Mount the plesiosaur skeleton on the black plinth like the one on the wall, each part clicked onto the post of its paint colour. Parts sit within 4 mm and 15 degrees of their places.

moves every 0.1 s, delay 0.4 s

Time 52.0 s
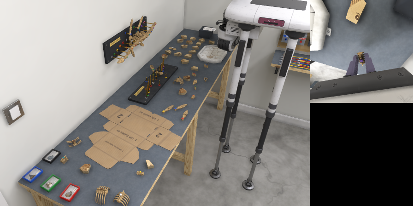C537 R661752840500600500485499599020e680688751

R451490456499487500500
R450490456499486500500
R450491457499486501500
R451491456499486501500
R451491456499486500500
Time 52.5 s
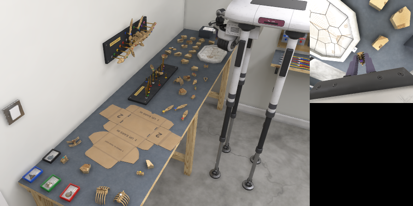C537 R637745820500600501464499593020e687684745

R451491456499486500500
R451491457499486500500
R451491457500486501500
R451491457500487501500
R451491456499487501500
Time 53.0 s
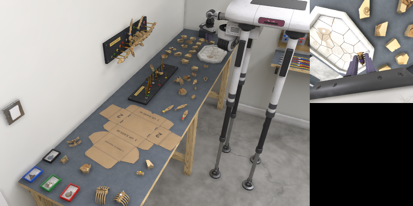C537 R612740798500600500442500582020e686680745

R452491456499486500500
R452492457500486500500
R452492457500486500500
R451492457500487500500
R452492457499487500500
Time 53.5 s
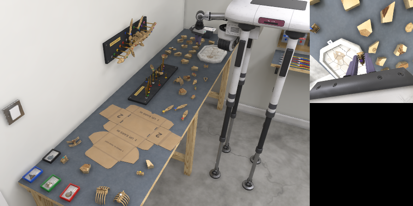C537 R586735776500600500424500565020e675676753

R452492457499486501500
R452493457500486501500
R451493457500486501500
R451494457500487500500
R451494457500487500500
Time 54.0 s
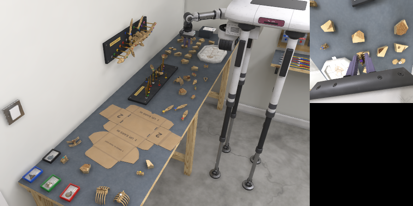C537 R563732757501600500412501547020e653671765

R451495456500486500500
R452497457499486501500
R453500458499487501500
R460507465500489501500
R470514473500491500500
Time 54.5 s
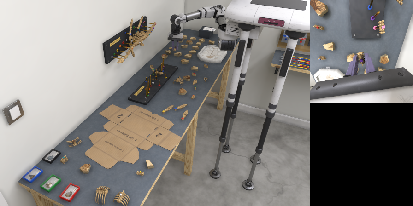C537 R535728733500600500403500522020e621668769

R483518485
R493518494500498501500
R499511499
hold
R500500500
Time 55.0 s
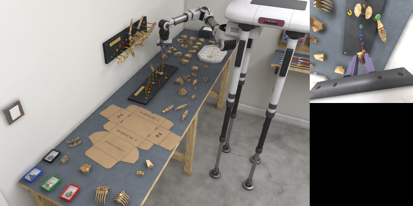C537 R515731715501600499400501502020e592669764

hold
hold
R500502500
R500504500500501500500
R500507500
R500508500
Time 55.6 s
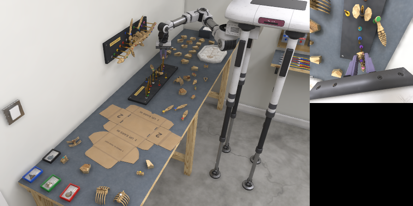C537 R514735714500600500400500502020e590672764

hold
hold
hold
R500505500
R500510500
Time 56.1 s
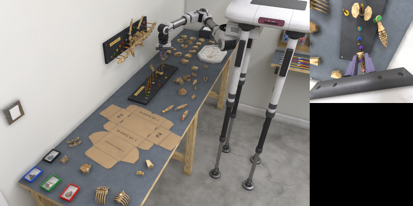C537 R514738714500600500400500503020e589673764

R500515500
R500519500
R500520500
R500518501
R500510501
R500502501
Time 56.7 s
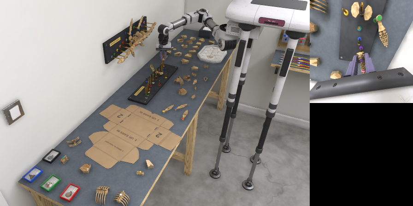C537 R514739714499600500400499503020e589673764

R500498501
R500496500
hold
hold
hold
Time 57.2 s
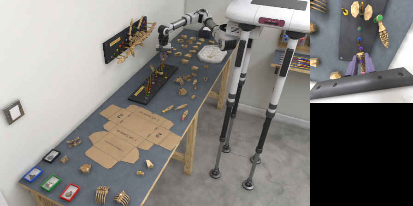C537 R514740714499600500400499503020e589674764

hold
hold
R500500500500500500500
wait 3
R500500500500500500510
hold
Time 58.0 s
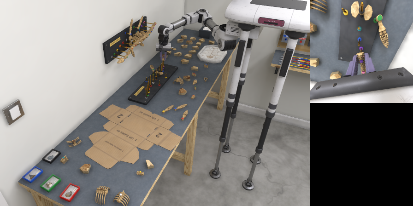C537 R514740714499600500400499503020e589674764

hold
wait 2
R501500500
R501496500
R500486501500500499500
R500477504
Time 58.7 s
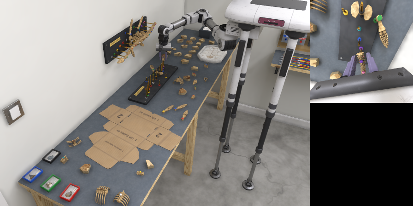C537 R514739714499600500400499503030e589674764

R502472511
R505475523499502500500
R510486540499503500500
R513500554500504500500
R514510562500504500500
R515515564500505499500
